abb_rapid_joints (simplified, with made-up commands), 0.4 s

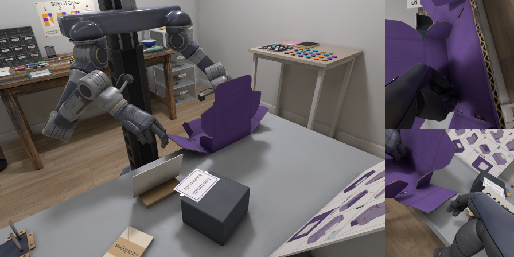R joints 58 50 -56 106 62 -82 6, 497 -194 63, 1 25 -97, 91 39 11, 70, tips 15 4 125, 24 90 126, 6 89 125, -10 40 66, -22 39 60. L joints 40 45 -70 104 23 -65 -26, 569 111 19, 57 31 -76, -50 86 -3, 0, tips 15 -44 122, 22 -56 124, 5 -54 124, -10 -43 56, -22 -42 51. Torso joints 445. Base. Camera 1104 -466 473, -71 50 -50, 60 80 -5
T_ROB_R: MoveAbsJ [57.7,49.6,-56.0,105.7,62.3,-82.1,5.8], v10, fine, tool0;
T_ROB_R: g_MoveTo 70.4;
T_ROB_R: Set_thumb [15.2,4.1,124.6];
T_ROB_R: Set_index [23.5,89.6,125.6];
T_ROB_R: Set_middle [6.4,89.4,125.3];
T_ROB_R: Set_ring [-9.7,39.9,65.9];
T_ROB_R: Set_little [-21.5,38.9,60.1];
T_ROB_L: MoveAbsJ [39.5,44.9,-70.1,104.1,22.7,-65.1,-26.4], v10, fine, tool0;
T_ROB_L: g_MoveTo 0.0;
T_ROB_L: Set_thumb [15.2,-43.5,122.1];
T_ROB_L: Set_index [21.5,-56.2,124.0];
T_ROB_L: Set_middle [4.5,-53.9,124.1];
T_ROB_L: Set_ring [-10.2,-42.9,55.6];
T_ROB_L: Set_little [-21.9,-41.6,50.8];
Set_torso [445.5];
Set_base [0.0,0.0,0.0];

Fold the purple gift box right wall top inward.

T_ROB_R: MoveAbsJ [57.6,40.1,-61.4,113.5,46.2,-77.2,16.8], v150, fine, tool0;
T_ROB_R: g_MoveTo 76.8;
T_ROB_R: Set_thumb [15.2,0.8,124.7];
T_ROB_R: Set_index [23.5,92.2,125.6];
T_ROB_R: Set_middle [6.4,92.8,125.3];
T_ROB_R: Set_ring [-9.8,39.9,66.3];
T_ROB_R: Set_little [-21.2,38.8,59.7];
T_ROB_L: MoveAbsJ [39.8,43.9,-70.9,102.9,22.2,-64.1,-26.8], v30, fine, tool0;
T_ROB_L: Set_thumb [19.1,-68.5,109.1];
T_ROB_L: Set_index [21.4,-45.2,118.9];
T_ROB_L: Set_middle [5.5,-40.9,117.1];
T_ROB_L: Set_ring [-10.4,-43.4,56.0];
T_ROB_L: Set_little [-21.3,-40.9,51.2];
Set_torso [444.6];
